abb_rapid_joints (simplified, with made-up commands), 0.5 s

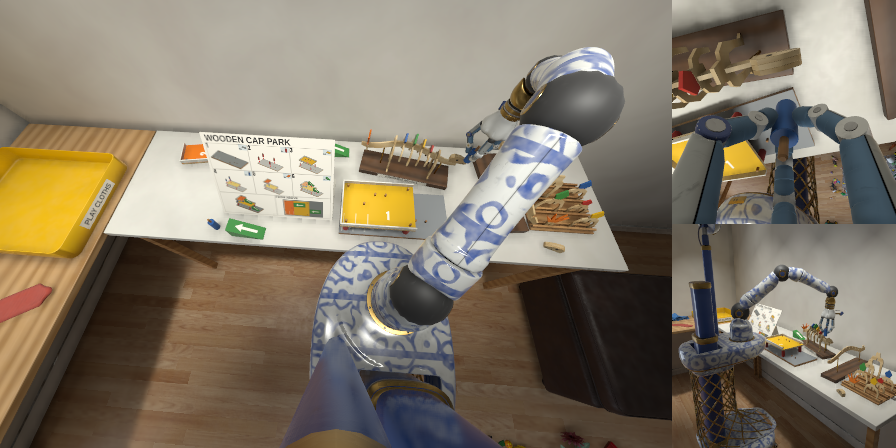R joints 32 42 3 75 3 68 110, 535 -256 206, -2 11 -99, -79 -62 -5, 17, tips 0 -15 146, 14 9 146, -15 9 145. Torso joints 524. Base. Camera -1 155 784, 40 3 -92, 7 -100 0
MoveAbsJ [32.3,42.2,2.8,74.7,3.3,67.5,110.3], v10, fine, tool0;
g_MoveTo 16.9;
Set_thumb [0.0,-14.8,145.6];
Set_index [14.3,8.8,146.1];
Set_middle [-15.2,9.0,145.5];
Set_torso [523.8];
Set_base [0.0,0.0,0.0];

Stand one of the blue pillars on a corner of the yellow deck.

MoveAbsJ [26.3,28.0,6.0,102.3,2.9,54.3,116.8], v300, fine, tool0;
g_MoveTo 21.1;
Set_thumb [0.0,12.8,127.7];
Set_index [-20.0,-11.2,116.7];
Set_middle [17.7,-10.5,117.7];
Set_base [-0.1,-0.1,0.0];
